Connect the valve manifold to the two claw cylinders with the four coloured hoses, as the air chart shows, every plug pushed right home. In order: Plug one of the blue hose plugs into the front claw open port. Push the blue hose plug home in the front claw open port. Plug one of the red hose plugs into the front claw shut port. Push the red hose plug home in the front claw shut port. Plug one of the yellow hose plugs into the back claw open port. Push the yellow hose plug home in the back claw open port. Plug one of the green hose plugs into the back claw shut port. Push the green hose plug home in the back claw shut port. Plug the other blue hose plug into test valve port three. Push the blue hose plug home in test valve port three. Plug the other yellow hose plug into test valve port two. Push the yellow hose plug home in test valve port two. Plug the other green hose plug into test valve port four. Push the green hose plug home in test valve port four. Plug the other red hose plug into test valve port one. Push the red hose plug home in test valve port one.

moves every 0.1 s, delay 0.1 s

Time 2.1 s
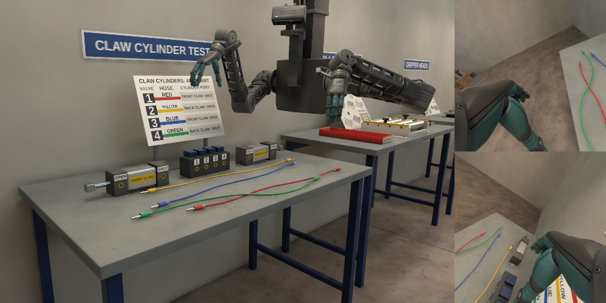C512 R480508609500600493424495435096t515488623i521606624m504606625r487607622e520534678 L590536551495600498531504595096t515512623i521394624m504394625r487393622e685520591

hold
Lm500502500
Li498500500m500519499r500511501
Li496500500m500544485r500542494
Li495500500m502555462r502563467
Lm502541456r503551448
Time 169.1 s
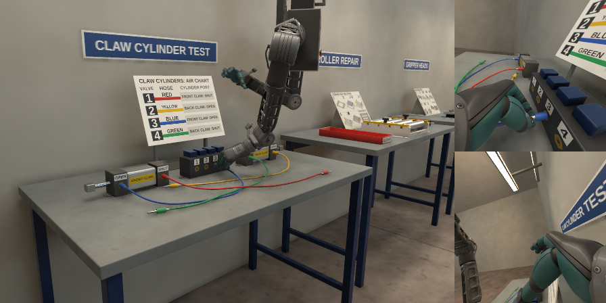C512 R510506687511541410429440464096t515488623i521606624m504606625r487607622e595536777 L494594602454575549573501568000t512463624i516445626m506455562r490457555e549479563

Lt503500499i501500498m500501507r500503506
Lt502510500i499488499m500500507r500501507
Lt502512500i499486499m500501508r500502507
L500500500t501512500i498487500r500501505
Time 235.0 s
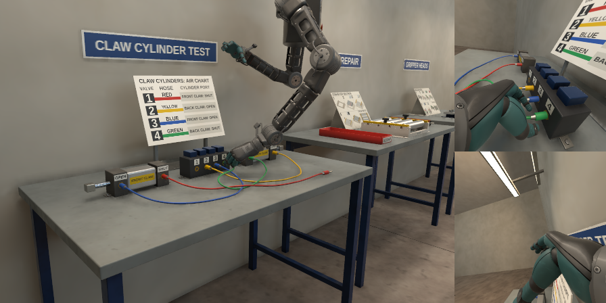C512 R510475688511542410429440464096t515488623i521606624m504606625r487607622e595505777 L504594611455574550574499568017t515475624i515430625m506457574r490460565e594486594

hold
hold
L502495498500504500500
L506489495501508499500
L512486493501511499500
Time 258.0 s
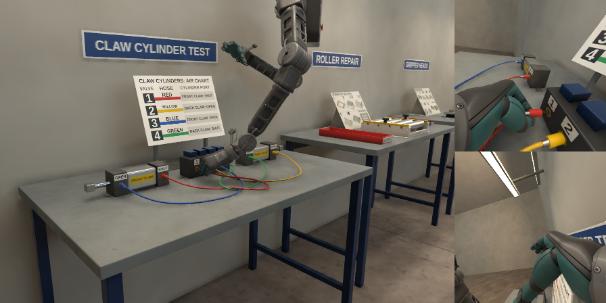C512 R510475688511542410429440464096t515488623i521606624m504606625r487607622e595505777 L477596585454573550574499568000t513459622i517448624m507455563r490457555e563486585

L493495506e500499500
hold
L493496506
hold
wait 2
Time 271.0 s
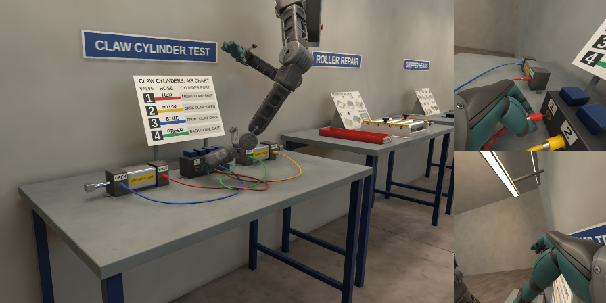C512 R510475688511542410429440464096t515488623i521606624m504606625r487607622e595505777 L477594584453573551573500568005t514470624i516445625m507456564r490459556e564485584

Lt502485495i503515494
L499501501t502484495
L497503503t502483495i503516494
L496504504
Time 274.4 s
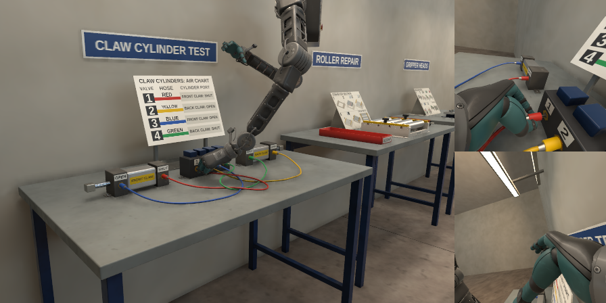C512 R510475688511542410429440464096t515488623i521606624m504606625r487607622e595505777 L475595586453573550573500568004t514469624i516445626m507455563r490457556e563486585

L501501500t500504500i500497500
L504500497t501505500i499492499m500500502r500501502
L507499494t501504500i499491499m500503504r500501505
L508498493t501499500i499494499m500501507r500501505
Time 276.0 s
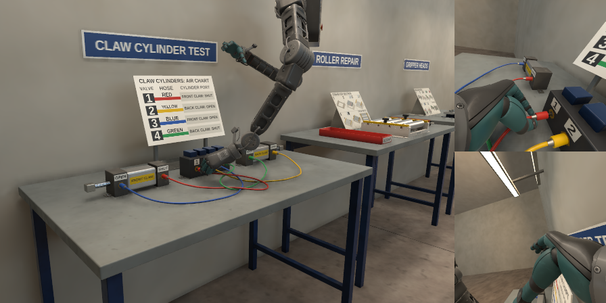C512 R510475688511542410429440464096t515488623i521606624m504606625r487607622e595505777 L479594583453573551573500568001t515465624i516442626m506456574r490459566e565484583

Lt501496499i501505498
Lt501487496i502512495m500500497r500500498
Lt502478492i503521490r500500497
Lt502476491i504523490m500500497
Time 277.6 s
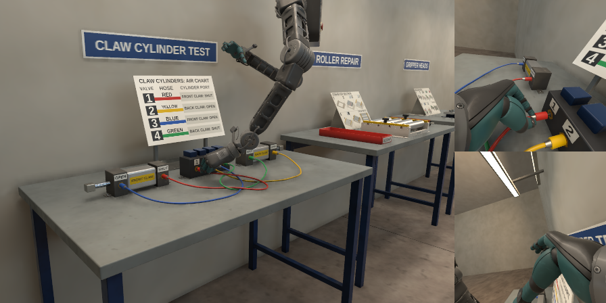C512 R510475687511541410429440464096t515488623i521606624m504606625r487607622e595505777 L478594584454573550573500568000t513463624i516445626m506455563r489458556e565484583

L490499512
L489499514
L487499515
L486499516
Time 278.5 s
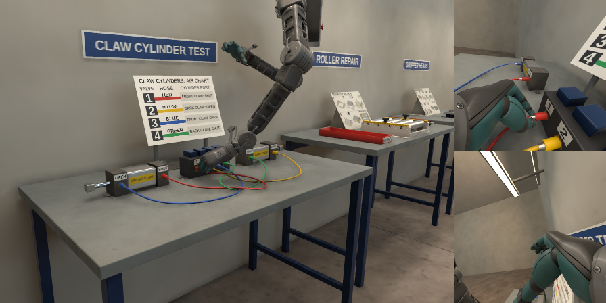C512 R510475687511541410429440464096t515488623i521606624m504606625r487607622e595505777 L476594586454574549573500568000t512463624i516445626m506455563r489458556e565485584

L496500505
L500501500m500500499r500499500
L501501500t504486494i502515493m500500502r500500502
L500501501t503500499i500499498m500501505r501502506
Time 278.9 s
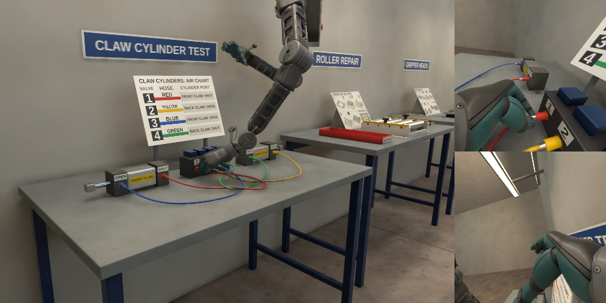C512 R510475688511542410429440464096t515488623i521606624m504606625r487607622e595505777 L476594585453573550573500568000t513463624i517445626m506455563r489457556e564485584

Lt502511501i499488500m500500507r501501507
Lt502512501i499487500m500501504r500501506
Lt502511501i499488501m500500502r500501505
Lt500505500i499495500m500500502
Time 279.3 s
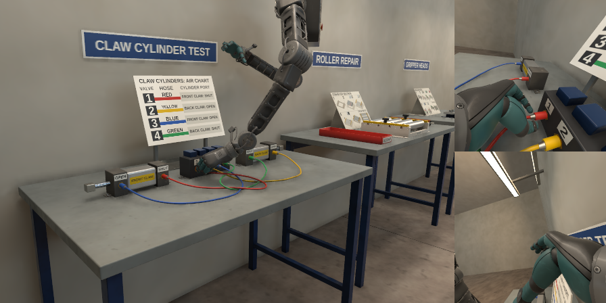C512 R510475688511542410429440464096t515488623i521606624m504606625r487607622e595505777 L476594586453573551574500568015t515474625i515432625m506456570r490459565e564485584

Lt500501500i500499500m500500502
Li500501500m500500502
Lm500500502
Lm500500502
hold
Lm500500502
L501499499m500500501
L504493496
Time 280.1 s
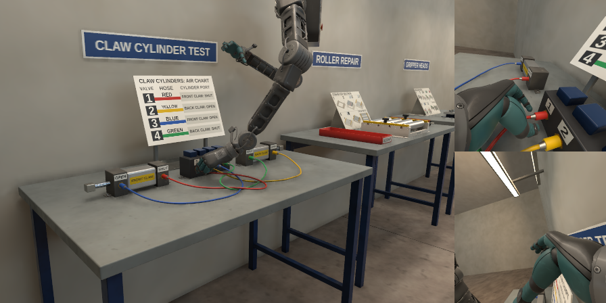C512 R510475688511542410429440464096t515488623i521606624m504606625r487607622e595505777 L476594586454573551574500568017t515475625i515431625m506456574r490460566e564485583

L508485492
L512477488
L516472487
L519468487
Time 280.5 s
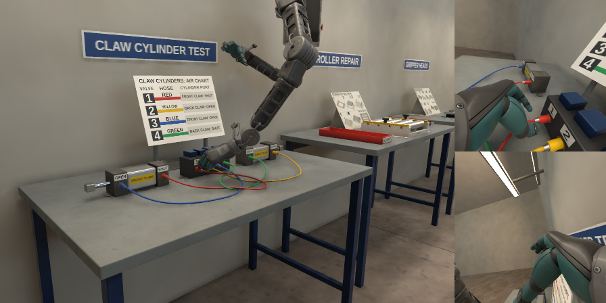C512 R510475688511542410429440464096t515488623i521606624m504606625r487607622e595505777 L479588582454573550573500568017t515475625i515431625m506456574r490460566e569480579

L522466487
L524466487
L524467487e515463481
L521471489
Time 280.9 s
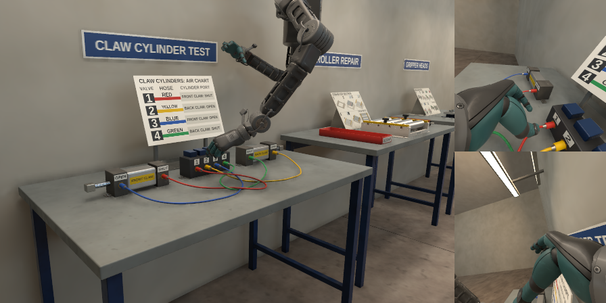C512 R510475688511542410429440464096t515488623i521606624m504606625r487607622e595505777 L490572576454573550573500568017t515475625i515431625m506456574r490460566e581462568

L517475491
L514481494
L510487495
L505493498
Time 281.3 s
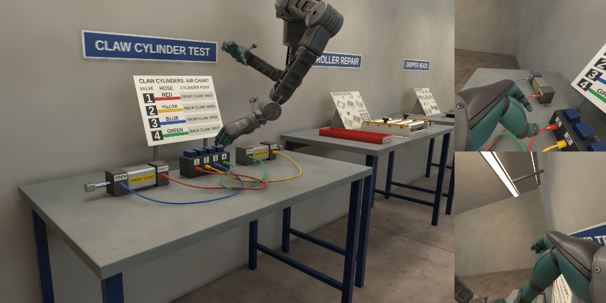C512 R510475688511542410429440464096t515488623i521606624m504606625r487607622e595505777 L497563572454573550573500568017t515475625i515431625m506456574r490460566e584453565

L501498499
hold
hold
hold
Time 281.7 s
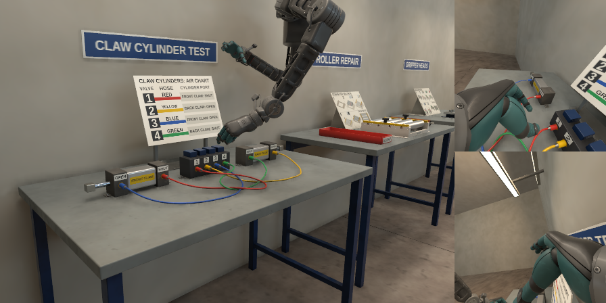C512 R510475688511542410429440464096t515488623i521606624m504606625r487607622e595505777 L498561571453573550573500568017t515475625i515431625m506456574r490460566e584451565

hold
hold
hold
hold
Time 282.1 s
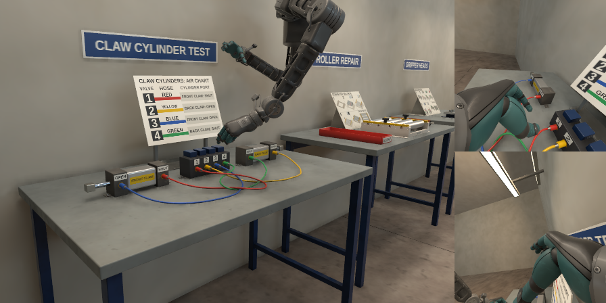C512 R510475688511542410429440464096t515488623i521606624m504606625r487607622e595505777 L498562571453573550573500568017t515475625i515431625m506456574r490460566e584451565

hold
hold
hold
hold
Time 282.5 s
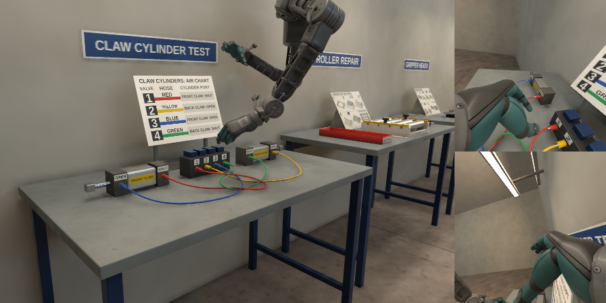C512 R510475688511542410429440464096t515488623i521606624m504606625r487607622e595505777 L498562571453573550573500568017t515475625i515431625m506456574r490460566e584451565

done
